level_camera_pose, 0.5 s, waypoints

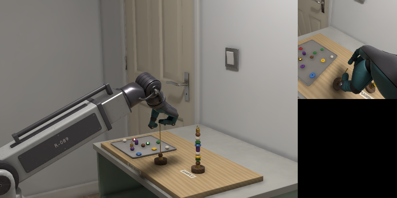R 29 456 1570, -21 94 27, 79 0 61, 11, tips 17 26 104, 18 69 105, 6 35 82, -9 31 76, -18 31 66. Base. Camera 615, -1 22 98, 100 3 0
R507614642479594527579500561011t500500500i500500500m500500500r500500500l500500500 B500500500

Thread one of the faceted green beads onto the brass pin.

R506613664491594533596499529012i500501500m500502505r500500502l500502504
